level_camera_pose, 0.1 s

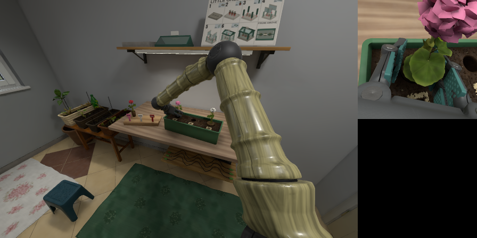R -7 458 853, 57 61 55, 69 0 -72, 46. Base. Head -28 31. Camera 578, 0 52 86, 100 0 0
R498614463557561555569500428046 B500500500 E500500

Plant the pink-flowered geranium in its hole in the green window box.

R498615463557561555569500428060 E501500
